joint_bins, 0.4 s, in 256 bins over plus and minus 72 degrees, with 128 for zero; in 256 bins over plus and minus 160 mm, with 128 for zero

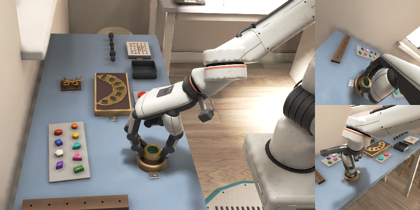R joints -29 -10 123 -52 55 53, 517 154 48, -1 -2 -100, 95 -31 -1, 37, tips 23 37 176, 33 95 177, 8 95 178, -14 60 80, -31 60 72. Torso joints 292. Base. Camera 596 865 684, -9 -81 -57, -100 6 8

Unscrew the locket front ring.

139 123 132 161 105 80 42 127 127 127 128 128 128 128 128 128 128 129 127 128 128 128 128 128 128 128
